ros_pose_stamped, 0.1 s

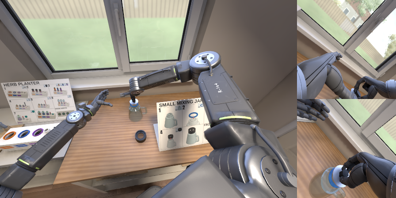R 600 -194 977, -1 0 -100, 98 -20 -1, 14, tips 12 24 104, 21 51 105, 5 51 105, -8 36 47, -18 35 43. L 620 -64 1041, -6 -100 -7, -100 6 0, 81, tips 13 31 89, 18 -110 90, 4 -111 91, -10 -111 88, -25 -104 72. Base. Head -29 43. Camera 128 -42 1434, 64 -36 -68, -49 -87 0
right_pose: {position: {x: 0.6003, y: -0.1942, z: 0.9771}, orientation: {x: -0.774, y: -0.634, z: 0.002, w: 0.002}}
right_gripper: {position: 0.0145}
right_thumb: {thumb_x: 0.0121, thumb_y: 0.0240, thumb_z: 0.1041}
right_index: {index_x: 0.0209, index_y: 0.0508, index_z: 0.1050}
right_middle: {middle_x: 0.0053, middle_y: 0.0513, middle_z: 0.1050}
right_ring: {ring_x: -0.0081, ring_y: 0.0358, ring_z: 0.0471}
right_little: {little_x: -0.0183, little_y: 0.0352, little_z: 0.0428}
left_pose: {position: {x: 0.6196, y: -0.0642, z: 1.0412}, orientation: {x: 0.501, y: -0.533, z: 0.467, w: 0.497}}
left_gripper: {position: 0.0806}
left_thumb: {thumb_x: 0.0126, thumb_y: 0.0308, thumb_z: 0.0890}
left_index: {index_x: 0.0180, index_y: -0.1097, index_z: 0.0898}
left_middle: {middle_x: 0.0039, middle_y: -0.1107, middle_z: 0.0905}
left_ring: {ring_x: -0.0104, ring_y: -0.1107, ring_z: 0.0875}
left_little: {little_x: -0.0255, little_y: -0.1036, little_z: 0.0718}
base: {forward: 0.0000, left: 0.0000, turn_left: 0.000}
head: {pan: -0.513, tilt: 0.742}

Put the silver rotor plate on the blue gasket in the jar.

right_pose: {position: {x: 0.6007, y: -0.1941, z: 0.9747}, orientation: {x: -0.774, y: -0.634, z: 0.002, w: 0.002}}
right_gripper: {position: 0.0000}
right_thumb: {thumb_x: 0.0145, thumb_y: 0.0415, thumb_z: 0.0983}
right_index: {index_x: 0.0189, index_y: 0.0420, index_z: 0.1020}
right_middle: {middle_x: 0.0046, middle_y: 0.0436, middle_z: 0.1011}
right_ring: {ring_x: -0.0082, ring_y: 0.0350, ring_z: 0.0476}
right_little: {little_x: -0.0181, little_y: 0.0353, little_z: 0.0427}
left_pose: {position: {x: 0.6198, y: -0.0644, z: 1.0411}, orientation: {x: 0.501, y: -0.533, z: 0.467, w: 0.497}}
left_gripper: {position: 0.0801}
left_thumb: {thumb_x: 0.0118, thumb_y: 0.0314, thumb_z: 0.0891}
left_index: {index_x: 0.0180, index_y: -0.1096, index_z: 0.0900}
left_middle: {middle_x: 0.0039, middle_y: -0.1108, middle_z: 0.0905}
left_ring: {ring_x: -0.0103, ring_y: -0.1106, ring_z: 0.0874}
left_little: {little_x: -0.0262, little_y: -0.1052, little_z: 0.0692}
head: {pan: -0.510, tilt: 0.741}
